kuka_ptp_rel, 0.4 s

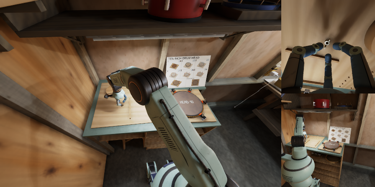R joints -32 49 71 -5 54 47, 511 329 61, -1 -1 -100, 98 -22 -1, 28, tips 0 -22 147, 19 11 146, -19 11 146. Torso joints 281. Base. Head -5 50. Camera 49 203 707, 64 -6 -77, -9 -100 0

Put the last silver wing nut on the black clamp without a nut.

PTP_REL {A1 0.04, A2 1.41, A3 0.33, A4 -0.02, A5 -1.91, A6 -1.72}
